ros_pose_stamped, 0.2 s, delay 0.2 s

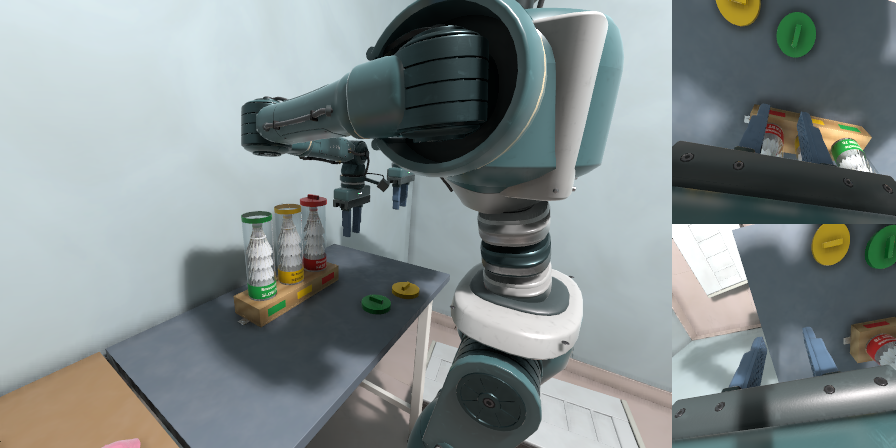R 359 -333 235, 1 1 -100, -4 100 1, 44. L 381 -92 202, 1 1 -100, -1 100 1, 34. Base. Camera -77 565 461, 59 -76 -29, -79 -61 0
right_pose: {position: {x: 0.3587, y: -0.3329, z: 0.2347}, orientation: {x: -0.020, y: 1.000, z: 0.005, w: 0.003}}
right_gripper: {position: 0.0442}
left_pose: {position: {x: 0.3812, y: -0.0922, z: 0.2022}, orientation: {x: -0.007, y: 1.000, z: 0.003, w: 0.005}}
left_gripper: {position: 0.0343}
base: {forward: 0.0000, left: 0.0000, turn_left: 0.000}

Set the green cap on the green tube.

right_pose: {position: {x: 0.3587, y: -0.3328, z: 0.2345}, orientation: {x: -0.021, y: 1.000, z: 0.005, w: 0.003}}
left_pose: {position: {x: 0.3320, y: -0.0924, z: 0.1201}, orientation: {x: -0.007, y: 1.000, z: 0.002, w: 0.005}}
